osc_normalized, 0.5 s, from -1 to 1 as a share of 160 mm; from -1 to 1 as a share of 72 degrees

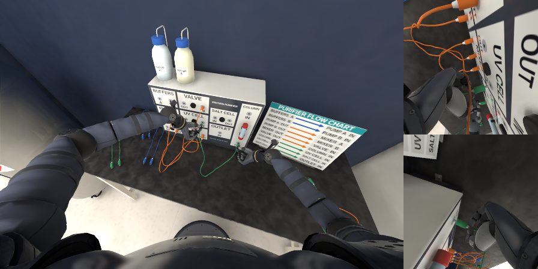R 547 -196 93, 63 76 -18, -9 -16 -98, 0, tips 16 36 107, 19 51 108, 7 45 63, -10 43 57, -22 41 51. L 597 -2 203, 17 -93 -33, -3 -34 94, 0, tips 18 -37 106, 20 -52 108, 7 -45 63, -10 -42 56, -22 -41 51. Base. Head 0 52. Camera 125 1 762, 62 0 -78, 0 -100 0

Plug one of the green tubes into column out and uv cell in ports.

[0.015, -0.043, 0.009, 0.000, 0.000, 0.000, 1.00, -0.004, -0.024, 0.012, -0.007, 0.021, 0.015, 0.000, 0.000, 0.000, 0.000, 0.000, 0.000, 0.000, 0.000, 0.000, 0.000, 0.000, 0.000, 0.000, 0.000, 0.000, 1.00, 0.000, 0.000, 0.000, 0.000, 0.000, 0.000, 0.000, 0.000, 0.000, 0.000, 0.000, 0.000, 0.000, 0.000, 0.000, 0.000, 0.000, 0.000, 0.000, 0.000]
